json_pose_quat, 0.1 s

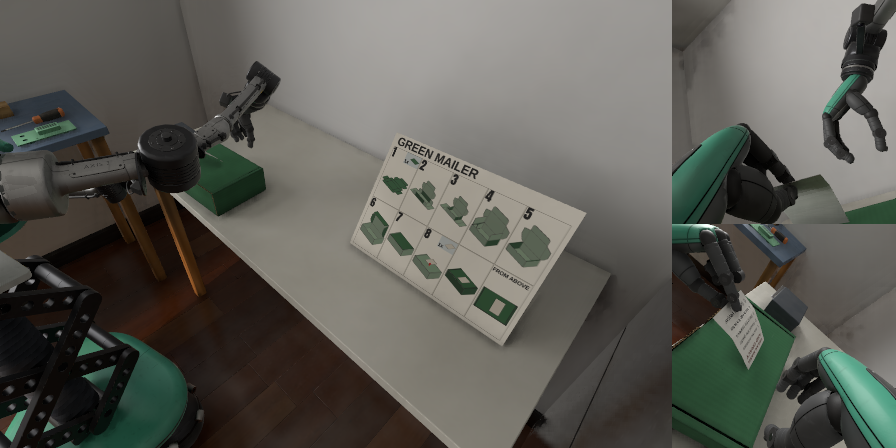R 630 -235 964, 1 1 -100, 21 98 1, 37, tips 15 21 125, 21 73 125, 4 73 125, -12 73 122, -28 75 109. L 529 -117 960, 90 -23 -38, -41 -11 -91, 0, tips 15 -38 123, 17 -48 124, 6 -45 63, -10 -42 56, -22 -42 51. Base. Camera -59 -918 1477, 66 36 -66, 49 -87 1
{"right": {"position": [0.630, -0.235, 0.964], "rotation": [0.004, 0.105, 0.994, 0.004], "gripper": 0.037, "thumb": [0.015, 0.021, 0.125], "index": [0.021, 0.073, 0.125], "middle": [0.004, 0.073, 0.125], "ring": [-0.012, 0.073, 0.122], "little": [-0.028, 0.075, 0.109]}, "left": {"position": [0.529, -0.117, 0.960], "rotation": [0.296, -0.573, 0.600, -0.473], "gripper": 0.000, "thumb": [0.015, -0.038, 0.123], "index": [0.017, -0.048, 0.124], "middle": [0.006, -0.045, 0.063], "ring": [-0.010, -0.042, 0.056], "little": [-0.022, -0.042, 0.051]}, "base": [0.000, 0.000, 0.000]}

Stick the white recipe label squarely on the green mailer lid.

{"right": {"position": [0.631, -0.235, 0.964], "index": [0.021, 0.072, 0.125], "middle": [0.004, 0.073, 0.126], "little": [-0.027, 0.075, 0.109]}, "left": {"position": [0.554, -0.121, 0.962], "rotation": [0.270, -0.573, 0.600, -0.489], "thumb": [0.017, -0.051, 0.119], "index": [0.020, -0.034, 0.118], "ring": [-0.010, -0.044, 0.055], "little": [-0.021, -0.042, 0.051]}}
